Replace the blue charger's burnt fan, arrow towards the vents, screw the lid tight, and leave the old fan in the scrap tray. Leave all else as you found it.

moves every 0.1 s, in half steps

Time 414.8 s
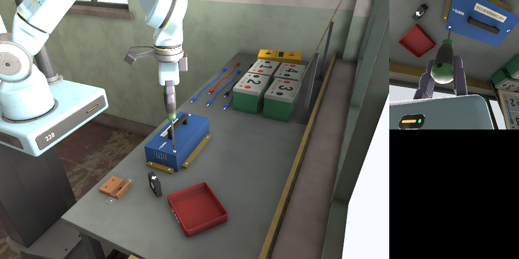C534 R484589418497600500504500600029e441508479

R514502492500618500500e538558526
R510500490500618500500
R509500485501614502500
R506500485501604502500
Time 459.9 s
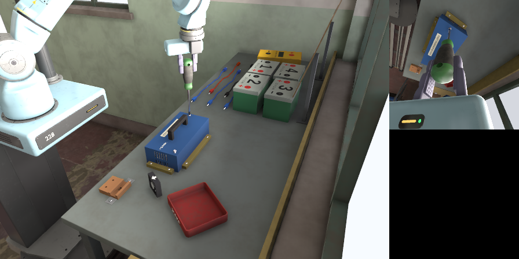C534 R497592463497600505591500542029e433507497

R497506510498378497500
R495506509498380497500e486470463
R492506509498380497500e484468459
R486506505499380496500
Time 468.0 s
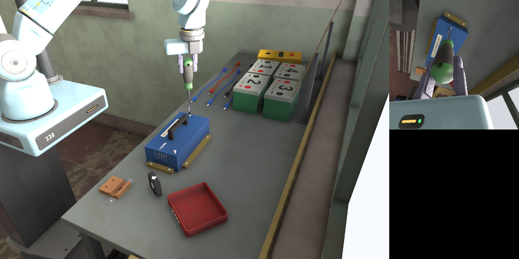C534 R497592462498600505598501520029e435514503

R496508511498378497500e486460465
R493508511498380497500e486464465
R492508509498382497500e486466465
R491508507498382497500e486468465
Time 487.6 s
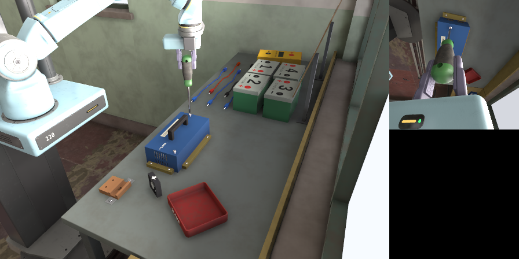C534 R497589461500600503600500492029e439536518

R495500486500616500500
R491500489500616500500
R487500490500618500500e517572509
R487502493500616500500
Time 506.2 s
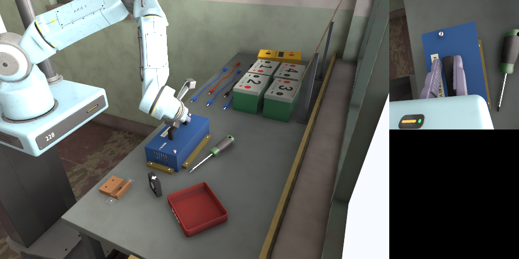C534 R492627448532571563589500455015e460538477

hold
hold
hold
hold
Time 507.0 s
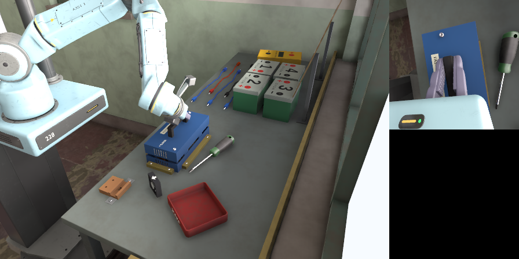C534 R492624448532571563589500455014e459535478

R499458498
R500462500
R500478500
R500492500
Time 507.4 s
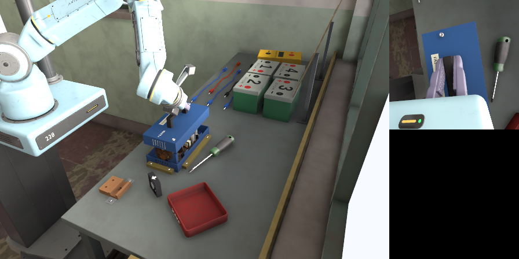C534 R491616448532571563589500455014e456530478

hold
hold
R512486493500506500500
R528476481498514501500
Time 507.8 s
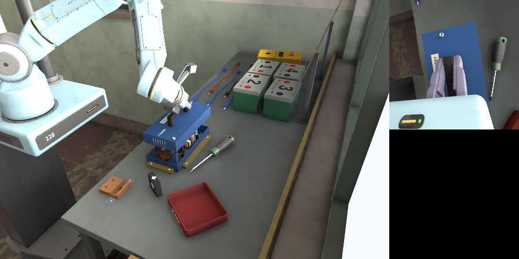C534 R493615447533571562588500453014e456529478

R553482464498520501500
R578494450500524500500e521536484
R591500442500528500500e524546479
R590500440499528498500
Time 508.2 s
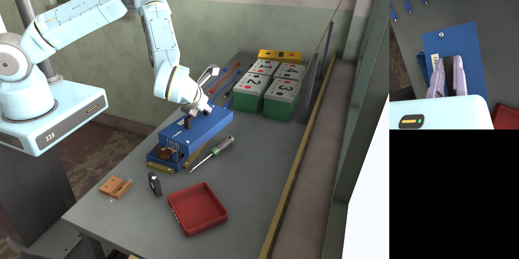C534 R510612436544571554577501436014e460536476

R592500439499528498500
R592500439502528499500
R590500440500528500500
R589504441499528498500e515538458
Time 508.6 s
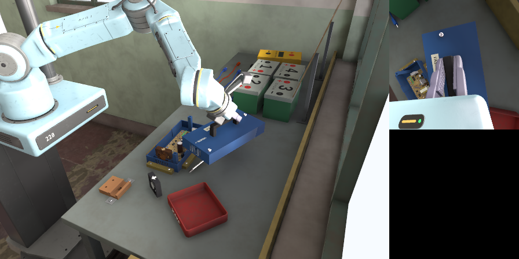C534 R530613423554572544563501422014e465549470

R572522452499522498500e511530456
R549540465499516498500e511532461
R526560482499510498500e509532470
R508566494e506530482
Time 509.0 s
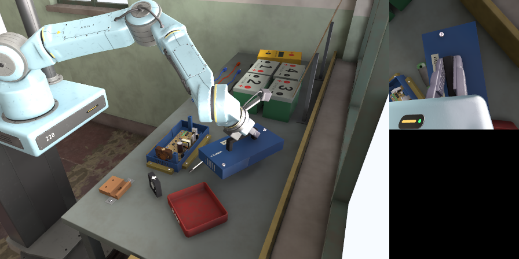C534 R540623417559571538555500416014e467556462

R499564498
R499558498
R500540500
R499526498
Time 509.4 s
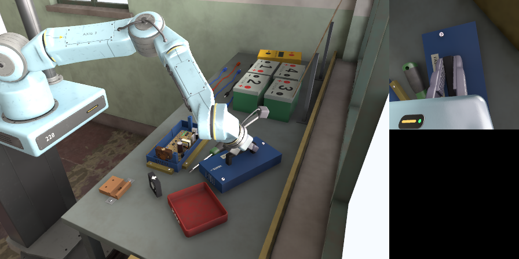C534 R540633417559571538554500416014e468563460

R500512500
R500504500500500500519
hold
hold
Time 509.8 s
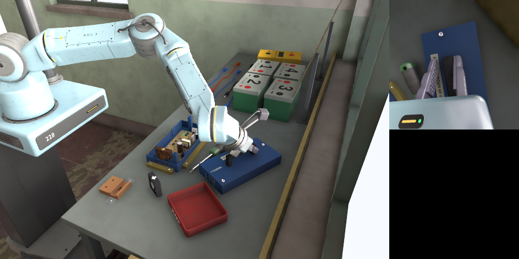C534 R540634417559571538554500416027e468564460

hold
hold
hold
R500480497
R499458496500500503496
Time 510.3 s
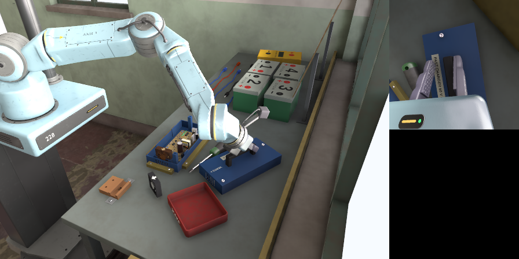C534 R540631417559571538554500416033e468563460

R490438500498506504500
R476434508498516504500
R451454518498530504500
R427482524498540504500
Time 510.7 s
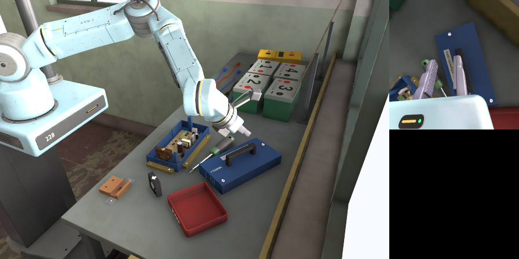C534 R532620419562573527540500408030e466552470

R412496528498548504500e471462603
R401498529498556507500e460448602
R396498530498558507500e455456601
R393500532501558507500
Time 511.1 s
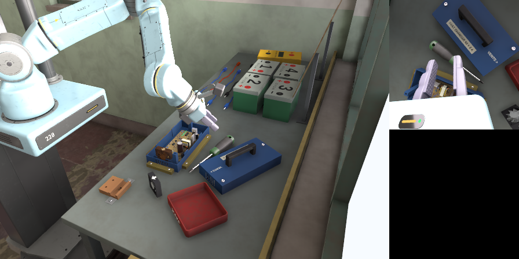C534 R510619425565576500500500400030e457543492

R396500533501558507500
R396500533499558506500
R409500530501552504500
R430500521501540504500
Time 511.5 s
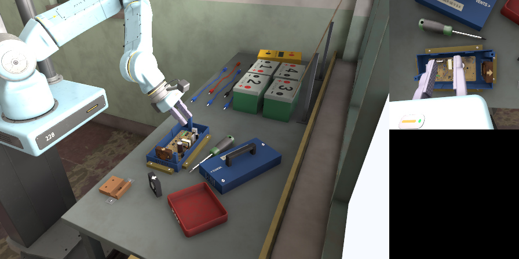C534 R489619432557578476462500408030e445541513

R459500512500524503500
R484500505
hold
hold
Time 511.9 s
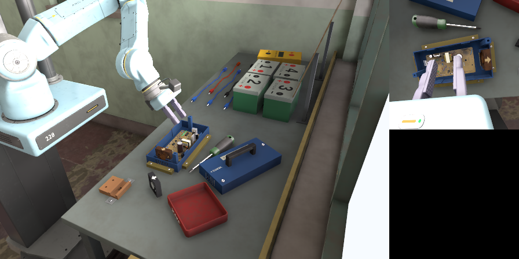C534 R486619433555579472455500411030e442541518

R499502498500502500496
R489512483e513504485
R480522468e526512472
R473530455e538510451
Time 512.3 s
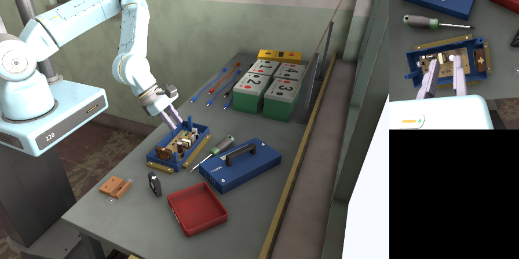C534 R483622428555579472454500411026e444543515

R468536452e543512441
R465536449e543518438
R469536453501498502500e540512434
R480534468e530514451
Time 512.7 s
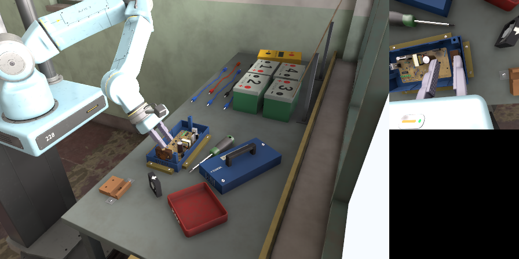C534 R477630418555579472455500411026e454546502

R489532483500500500500e520526480
R496532498e512534496
R500530500
R500516500
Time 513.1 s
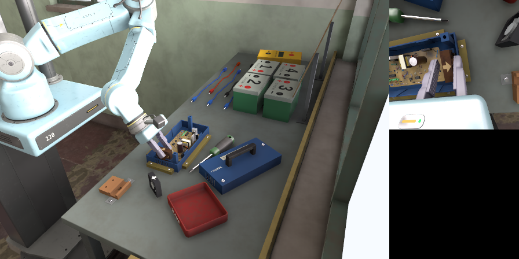C534 R475637416555579472455500411026e457552499

R500504500
hold
hold
R502500503500500500494
R502500506500500500474
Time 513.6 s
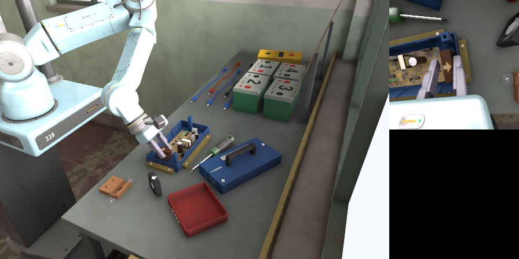C534 R476637417555579472455500411022e457553499

hold
hold
hold
hold
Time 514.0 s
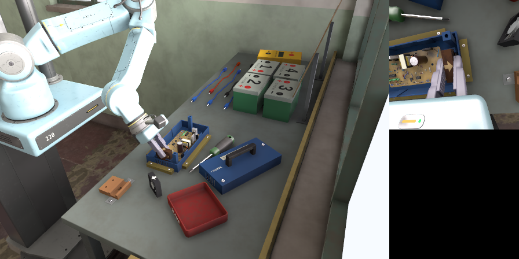C534 R476637417555579472455500411013e457553500

hold
hold
R500496500
R500494500
R500492500
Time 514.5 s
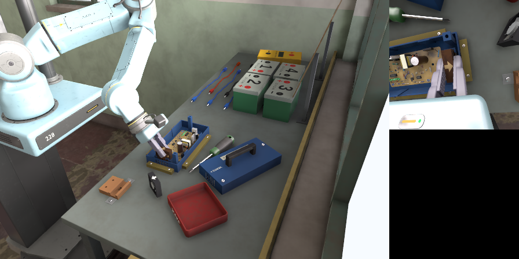C534 R476636417555579472455500411013e457552500

R500492500
R500490500
R500492500
hold
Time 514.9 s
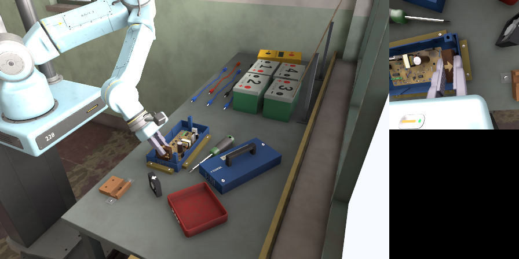C534 R476635417555579472455500411013e456550500

R500498500
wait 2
R500494500
R500490500
R500488500
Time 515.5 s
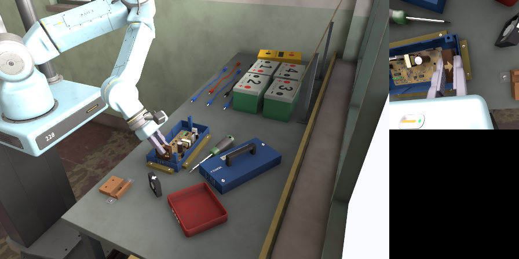C534 R476634417555579472455500411013e456549500

R500488500
R500482500
R500478500
R500484500
